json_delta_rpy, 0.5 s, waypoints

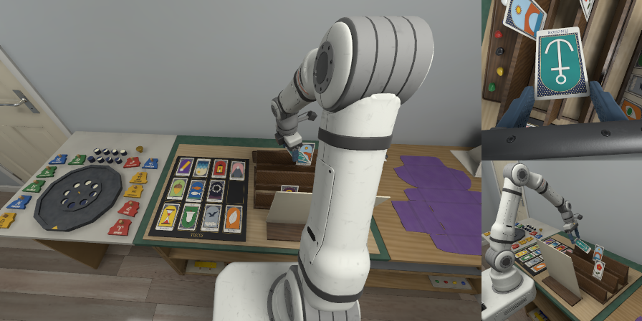R 547 -44 252, 9 -26 -96, -95 -32 0, 70. Base. Head 0 48. Camera 3 150 803, 67 0 -74, 0 -100 0

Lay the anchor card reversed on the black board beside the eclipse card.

{"arm": {"position": {"x": -23.8, "y": 136.6, "z": -34.2}, "rotation": {"roll": -21.6, "pitch": -7.0, "yaw": 39.8}, "grip": 0.62}, "base": {"forward": 0.2, "left": 0.0, "turn_left": 0.0}, "head": {"pan": 0.1, "tilt": -0.1}}
